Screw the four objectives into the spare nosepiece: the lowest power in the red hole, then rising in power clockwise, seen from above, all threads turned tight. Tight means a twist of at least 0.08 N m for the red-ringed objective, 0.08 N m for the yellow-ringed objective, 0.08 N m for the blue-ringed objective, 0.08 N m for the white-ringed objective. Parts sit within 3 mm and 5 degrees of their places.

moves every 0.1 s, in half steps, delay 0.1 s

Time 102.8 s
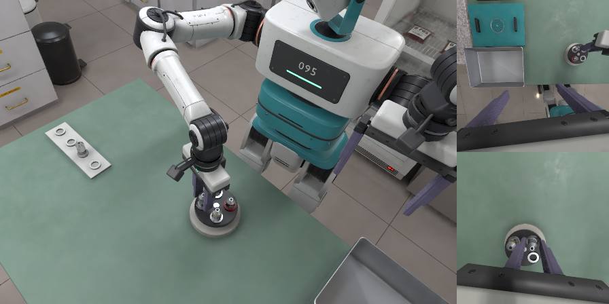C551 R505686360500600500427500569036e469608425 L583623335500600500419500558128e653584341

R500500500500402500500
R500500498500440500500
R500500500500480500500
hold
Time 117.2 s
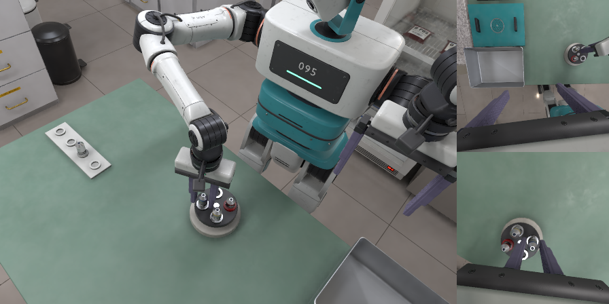C551 R505686359500600500404500528036e469609425 L583623335500600500419500558128e653584341

R500500500
hold
hold
hold
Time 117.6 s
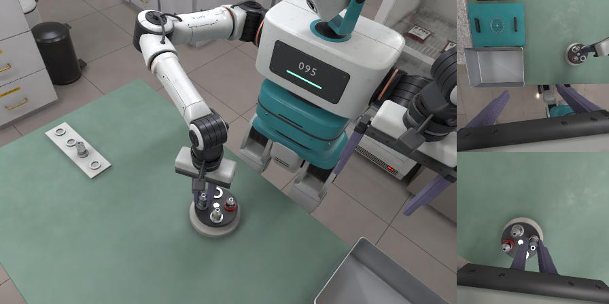C551 R505686360500600500404500528023e469609425 L583623335500600500419500558128e653584341

R498500500500508500500
R498500500500546500500
R498500500500588500500
R498500500500606500500
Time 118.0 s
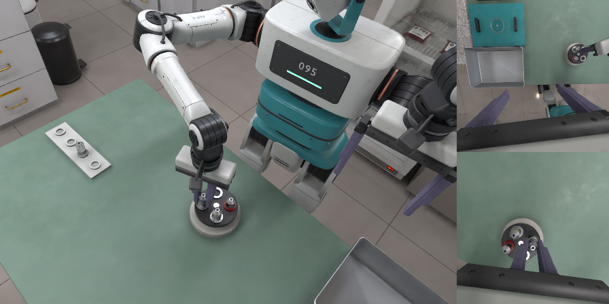C551 R505686360500600500414500551022e469608425 L583623335500600500419500558128e653584341

R498500500500608500500e506484498
R498500500500608500500
R496500500500610500500
R496500502500610500500
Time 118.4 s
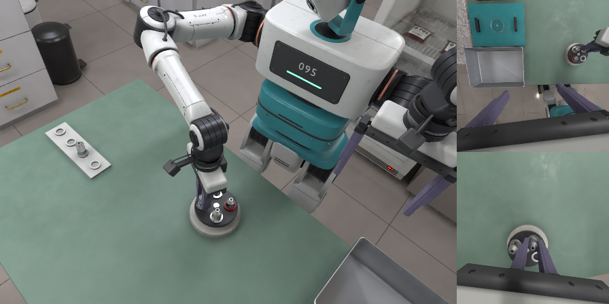C551 R505686359500600500469500595022e470606425 L583623335500600500419500558128e652584341

R496500502500610500500
R496500502500610500500e506480500
R496500504500610500500
R496500504500610500500
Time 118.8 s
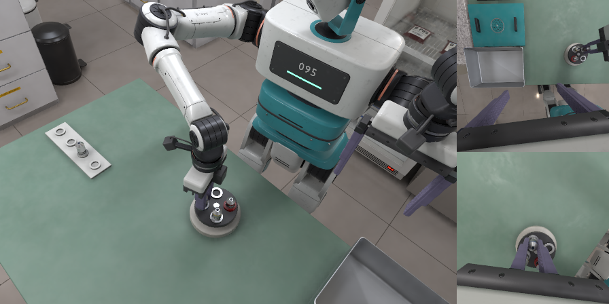C551 R505686359500600500550500587022e471603424 L583623335500600500419500558128e652584341

R496500504500610500500
R498500504500610500500
R498500504500608500500e508478500
R498500506500608500500
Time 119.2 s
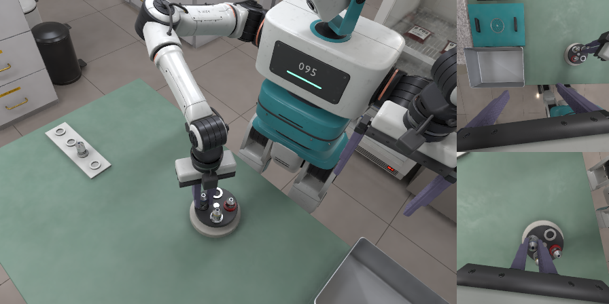C551 R505686359500600500599500511022e473599424 L583623335500600500419500558128e653584341

R498500506500610500500
R500500506500610500500
R500500506500610500500
R500500504500608500500e516474498
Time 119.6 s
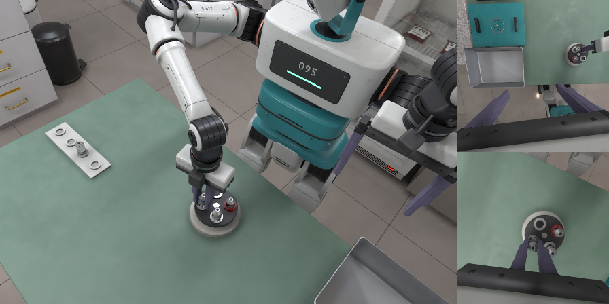C551 R505686359500600500581500442022e474596424 L583623335500600500419500558128e653584341

R500500504500608500500
R502500504500610500500
R502500504500610500500
R502500504500608500500
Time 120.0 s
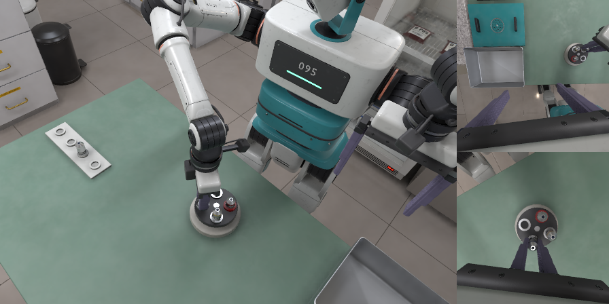C551 R505686359500600500511500401022e478591424 L583623335500600500419500558128e653584341

R502498502500600500500
R502498502500562500500
hold
hold
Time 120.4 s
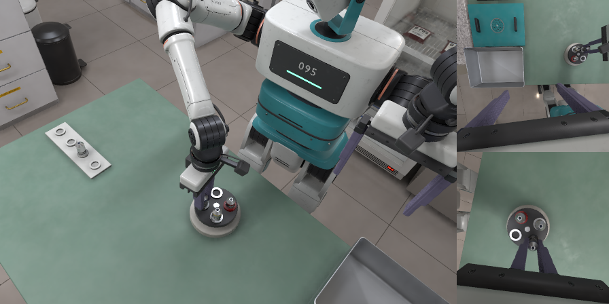C551 R505686359500600500445500417022e481587423 L583623335500600500419500558128e653584341

R502498502500500500500
hold
hold
R502498502500500500514
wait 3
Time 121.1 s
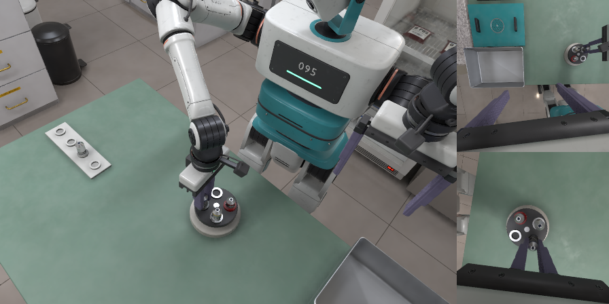C551 R505686359500600500444500417022e481587423 L583623335500600500419500558128e653584341

hold
R498500498
R498502498500492500500
R500500500500454500500
